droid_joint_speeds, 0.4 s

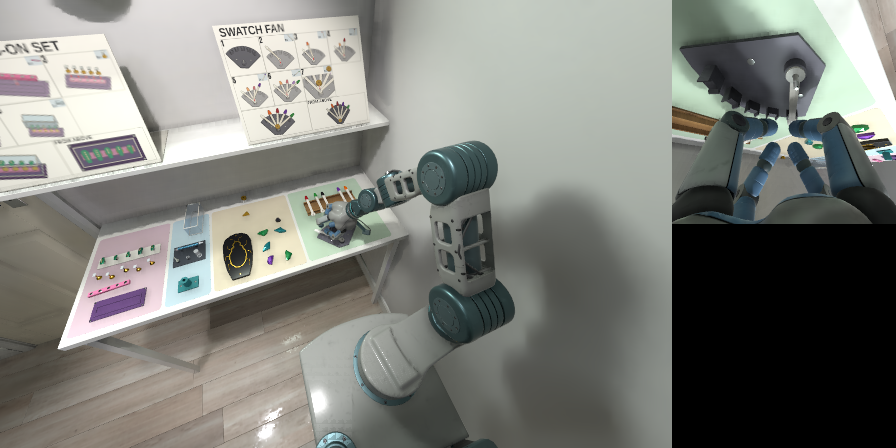R joints 80 -84 31 117 -25 2 -79, 546 9 56, 43 45 -78, -12 89 44, 26, tips 0 -25 156, 22 0 156, 0 20 155, -20 0 155. Torso joints 539. Base. Camera 13 140 726, 61 -19 -77, -30 -95 0

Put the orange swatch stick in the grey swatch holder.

[-0.13, 0.25, 0.02, -0.24, 0.20, 0.13, 0.33, 0.80, 0.000, 0.001, 0.003, 0.006, 0.000, 0.003, 0.000, 0.010, 0.006, -0.014, 0.000, 0.006, 0.000, 0.000, 0.000, 0.000]
